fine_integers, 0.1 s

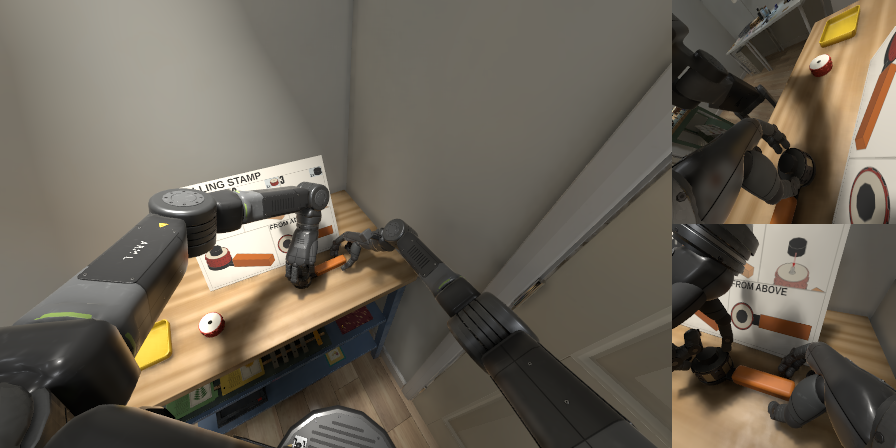R 535 110 19, -37 43 -83, 76 65 0, 45, tips 15 17 124, 24 77 125, 6 77 125, -10 40 66, -21 39 60. L 449 209 52, 0 0 -100, 100 -5 0, 44, tips 15 -17 124, 23 -76 125, 6 -76 125, -10 -40 66, -22 -39 59. Base. Camera 73 19 660, 68 15 -71, 22 -98 0
53503,11028,1894,-10717,-23463,-3319,4525,1522,1664,12415,2400,7698,12518,632,7680,12499,-1007,4019,6602,-2136,3906,5971,44919,20940,5233,22698,21672,-12,4371,1521,-1727,12391,2349,-7601,12524,590,-7595,12479,-1000,-4034,6577,-2177,-3910,5926,0,0,0

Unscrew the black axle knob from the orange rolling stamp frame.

53455,11025,1832,-10727,-23452,-3293,3374,1522,2564,12415,2400,6898,12518,631,6880,12499,-1016,3998,6621,-2111,3887,5962,44916,20931,5249,22695,21673,-11,3316,1521,-2527,12391,2349,-6801,12525,590,-6845,12479,-1022,-4009,6601,-2156,-3910,5918,4,11,-5
